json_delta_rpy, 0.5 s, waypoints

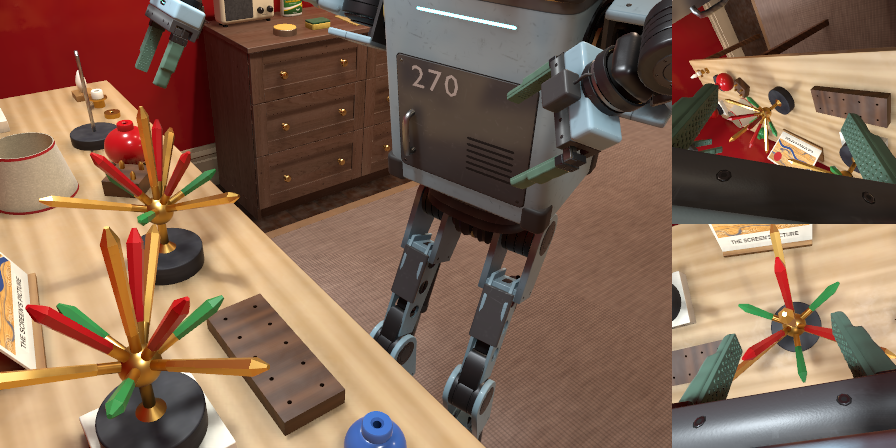R 424 -387 385, 49 -14 -86, -26 -97 1, 80. L 276 187 401, -14 -69 -71, 64 48 -59, 110. Base. Camera 921 436 697, -64 -54 -55, -66 75 2

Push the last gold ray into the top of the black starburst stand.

{"right": {"position": {"x": -3.7, "y": 1.1, "z": 41.5}, "rotation": {"roll": 0.0, "pitch": 0.2, "yaw": 0.0}}, "left": {"position": {"x": 0.2, "y": 0.0, "z": -0.4}}}
